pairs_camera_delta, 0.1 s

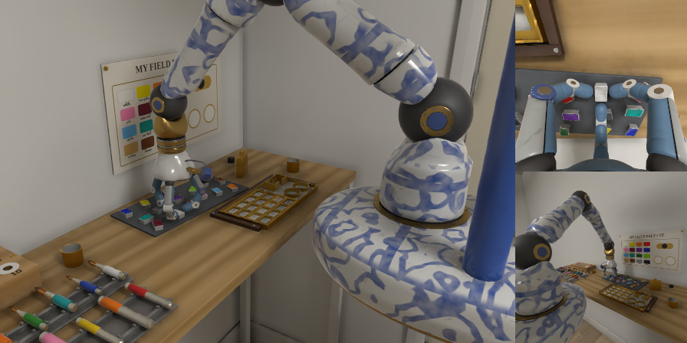R -179 92 1006, -1 92 38, -90 16 -41, 27, tips 0 -21 133, 19 11 133, -19 11 133. Base. Camera 474, 1 -93 -37

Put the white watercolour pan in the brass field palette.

position x=+0 y=+0 z=+0 grip=-8 thumb thumb_x=+0 thumb_y=+4 thumb_z=+0 index index_x=-5 index_y=-3 index_z=+0 middle middle_x=+5 middle_y=-3 middle_z=+0 | base forward=+0 left=+0 turn_left=+0.0
